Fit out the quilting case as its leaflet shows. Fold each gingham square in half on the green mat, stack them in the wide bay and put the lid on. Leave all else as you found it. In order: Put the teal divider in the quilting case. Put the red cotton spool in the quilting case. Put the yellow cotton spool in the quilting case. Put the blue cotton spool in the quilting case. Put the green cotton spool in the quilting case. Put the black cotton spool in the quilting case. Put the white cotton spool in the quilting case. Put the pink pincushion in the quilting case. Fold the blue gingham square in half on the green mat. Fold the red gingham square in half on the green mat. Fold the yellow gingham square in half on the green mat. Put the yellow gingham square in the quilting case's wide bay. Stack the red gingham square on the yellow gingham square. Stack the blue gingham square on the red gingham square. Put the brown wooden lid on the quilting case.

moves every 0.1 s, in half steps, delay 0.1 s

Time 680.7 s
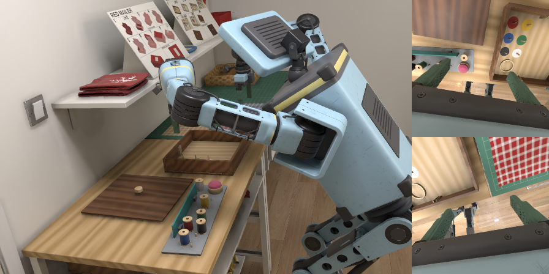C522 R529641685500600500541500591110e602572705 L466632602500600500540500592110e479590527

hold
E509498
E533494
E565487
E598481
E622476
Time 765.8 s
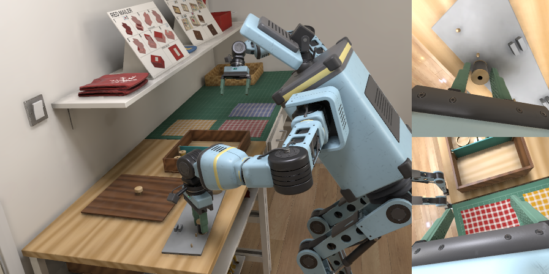C522 R519640713479583448407500537110e607589740 L476685516500600500456500590032e537618470

L500500500500500500494
hold
L500500500500500500494
hold
L500500500500500500494
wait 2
Re498500500 L500490500e502508500
L500482500
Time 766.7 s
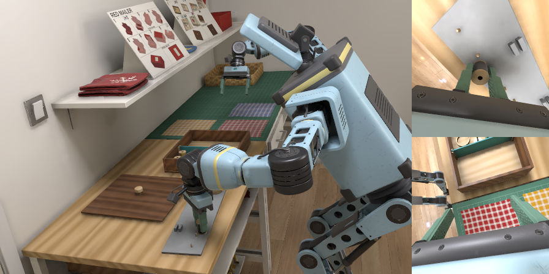C522 R519640713479583448407500537110e607589740 L476684516500600500456500590029e537618470

L500478500
L500478500
L500470500
L500462500
L500456500
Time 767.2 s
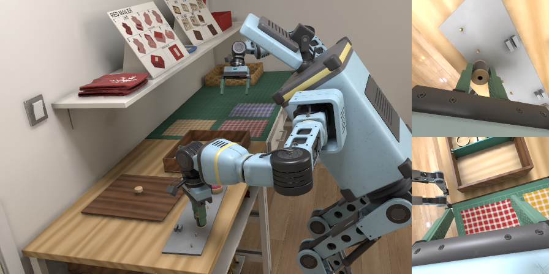C522 R519640713479583448407500537110e607589740 L476677516500600500456500590029e538619470

L500456502
L501464518
L502472538
L500484551
L501494559
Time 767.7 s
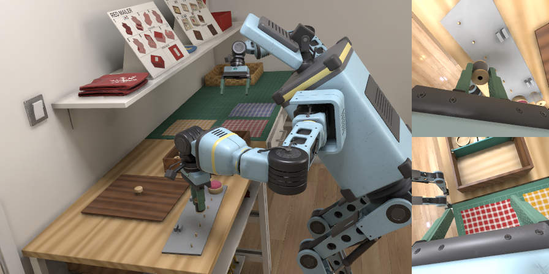C522 R519640713479583448407500537110e607589740 L476667521500600500455500590029e535619471

L502500575
L502502589
L503502595
L503500595
L503500595e433496551
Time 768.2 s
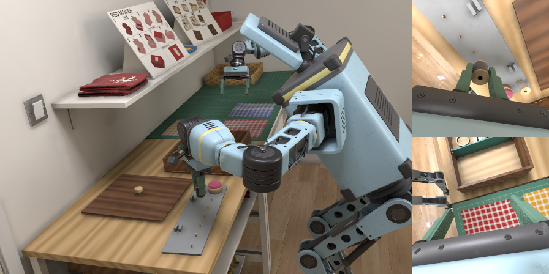C522 R519640713479583448407500537110e607589740 L476667544500600500455500590029e521620479

L501500595
L501498595
L504500597
L503500595
L503500595
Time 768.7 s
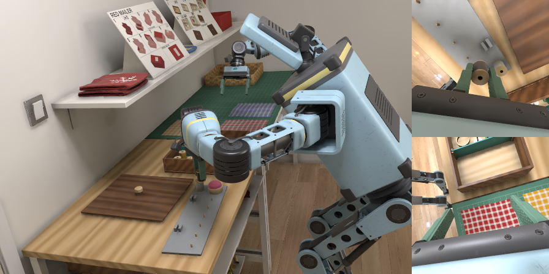C522 R519640713479583448407500537110e607589740 L477667570500600500456500590029e503620495

L503500595
L502500597e457496582
L502500597
L503500595
L503500595
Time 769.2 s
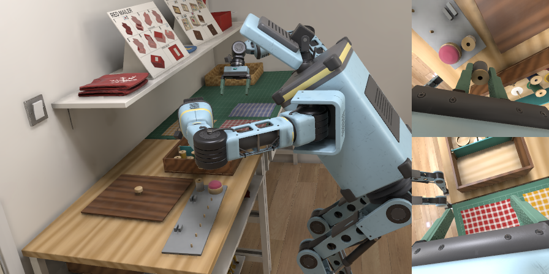C522 R519640713479583448407500537110e607589740 L477667596500600500456500590029e490620518

L501500595
L501500595
L503500591
L502500575
L501502555
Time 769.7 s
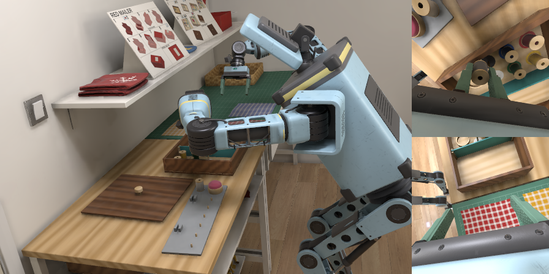C522 R519640713479583448407500537110e607589740 L478668622500600500456500590029e485620543

L501512528e500498526
L501522508
L500528500
L500528498
L500516498
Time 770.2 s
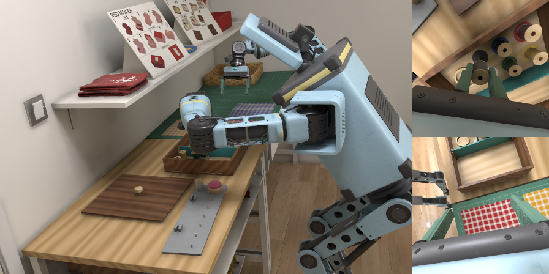C522 R519640713479583448407500537110e607589740 L478673627500600500456500590029e485621550

L500504500
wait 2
L500502500
L498504500
L498504500
L498504500
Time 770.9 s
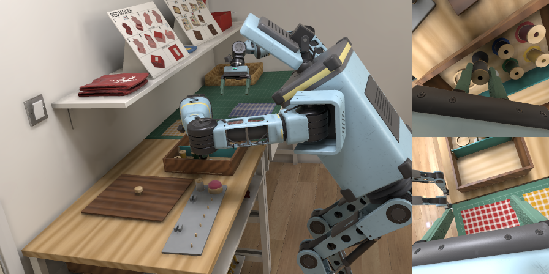C522 R519640713479583448407500537110e607589740 L478674627500600500456500590029e485622550

L500506500
L500506500
L500508500
L500508500
L500508500
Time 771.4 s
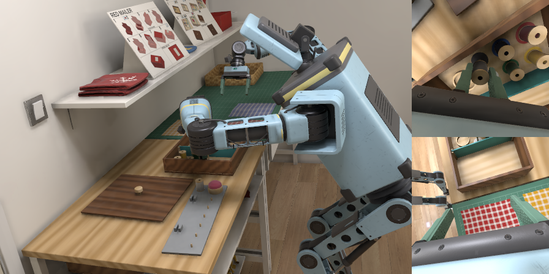C522 R519640713479583448407500537110e607589740 L477676627500600500456500590029e485623550

L500508500
L500508500
L500508500
L500512500
L500518500
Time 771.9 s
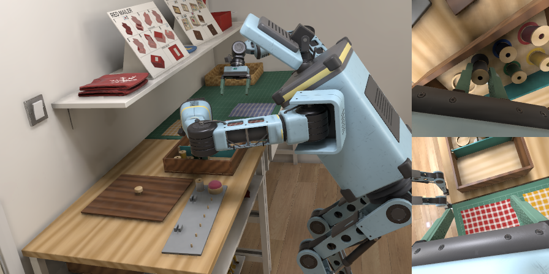C522 R519640713479583448407500537110e607589740 L477678627500600500456500590029e485624550

L500522500
L500520500
L500516500
L500510500
L500508500
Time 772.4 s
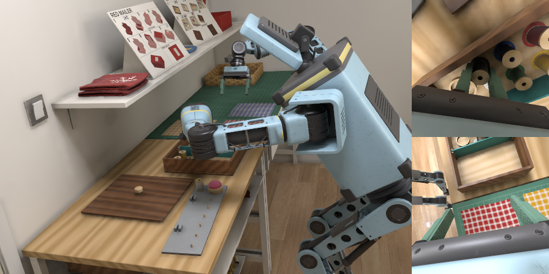C522 R519640713479583448407500537110e607589740 L477683627500600500456500590029e485627550

L500508500
L500506500
hold
hold
L500504500500500500510
L500504500500500500509
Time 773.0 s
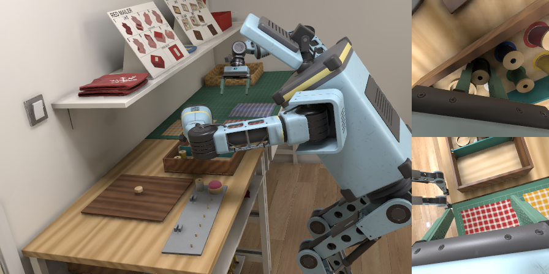C522 R519640713479583448407500537110e607589740 L477684627500600500456500590029e485627550

hold
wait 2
L500498500
L500496500
L500494500
L500484500
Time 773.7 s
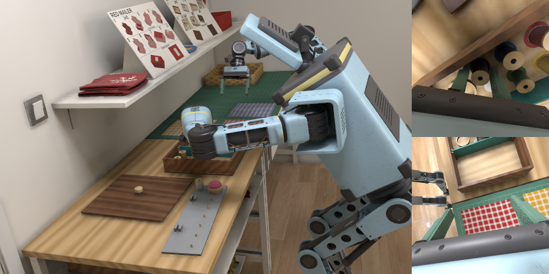C522 R519640713479583448407500537110e607589740 L477684627500600500456500590038e485628550

L500464500
L500448500
L500442500
L502456500
hold
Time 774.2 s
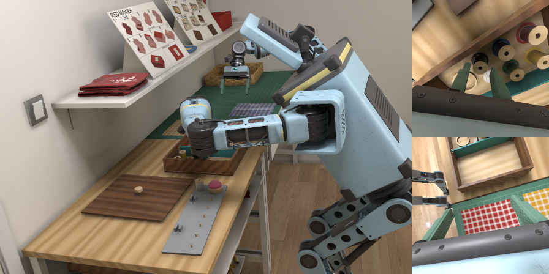C522 R519640713479583448407500537110e607589740 L478674627500600500456500590038e485623550

L500498500
hold
L500500500
L500500488500504500500
L496498464500510500500
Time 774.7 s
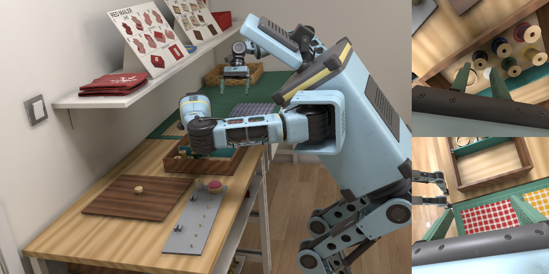C522 R519640713479583448407500537110e607589740 L478672627500600500456500590038e485622550

L494498436500518500503
L492498414500524500500
L491498404500528500500e512494409
L492498402500528500500
L493498404500528500504
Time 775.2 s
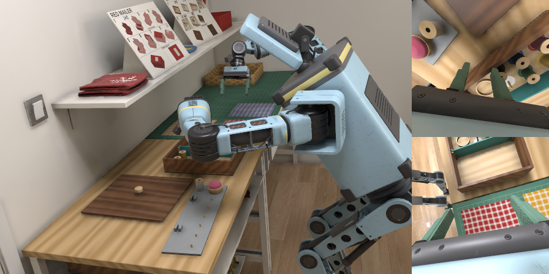C522 R519640713479583448407500537110e607589740 L476671609499600500472500596041e486621532

L492500402498528498500
L492498414498524498500
L493498434500518500500
L498500460500512500500
L499500482
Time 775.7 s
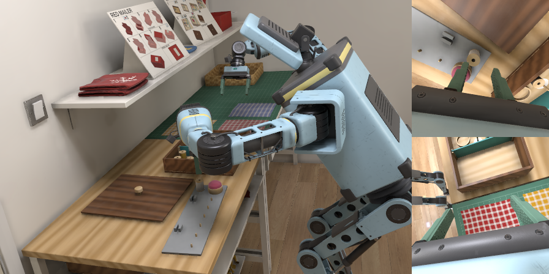C522 R519640713479583448407500537110e607589740 L474670585500600500495500600045e493621511

hold
hold
hold
L498524500
L496548499
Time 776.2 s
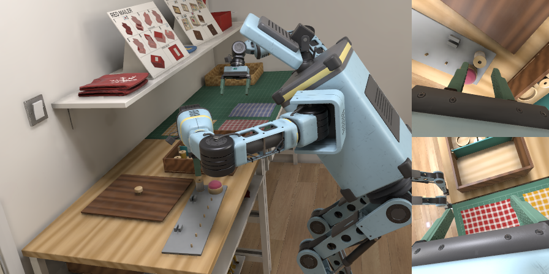C522 R519640713479583448407500537110e607589740 L474671583500600500498500600045e494621509

L498550498e502512498
L500538500
L500534500
L500532500
L500520500
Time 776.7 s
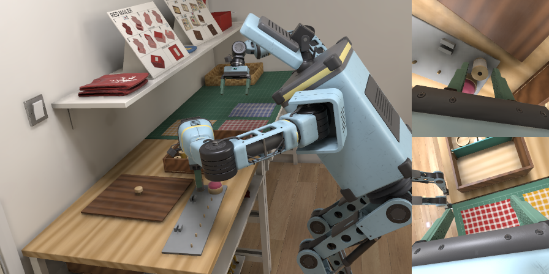C522 R519640713479583448407500537110e607589740 L474683583500600500498500600045e495625509

hold
L500500500
L500500500500500500494
hold
L500500500500500500494
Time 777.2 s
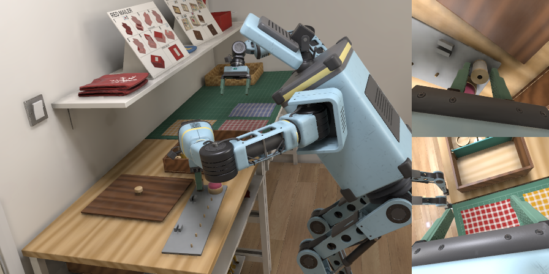C522 R519640713479583448407500537110e607589740 L474684583500600500498500600039e495626509

hold
L500500500500500500494
hold
L500500500500500500494
hold
L500500500500500500494
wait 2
L500490500
